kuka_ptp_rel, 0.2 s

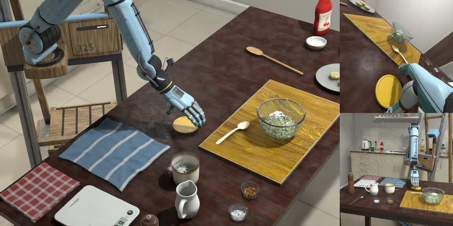R joints -54 38 0 119 -14 -16 13, 551 438 802, -4 5 -100, 55 83 2, 96, tips 15 -21 118, 21 114 120, 4 115 120, -13 114 117, -28 110 98. Torso joints 569. Camera 2147 253 2070, -79 6 -61, 12 99 -5

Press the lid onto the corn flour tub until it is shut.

PTP_REL {A1 -0.46, A2 1.20, A3 -0.40, A4 -0.10, A5 0.47, A6 -1.11, A7 -0.25}
SET_thumb({thumb_x 0.0, thumb_y 1.2, thumb_z 0.8})
SET_index({index_x 0.0, index_y -1.4, index_z 0.6})
SET_middle({middle_x 0.0, middle_y -2.3, middle_z 1.0})
SET_ring({ring_x 0.1, ring_y -2.5, ring_z 1.4})
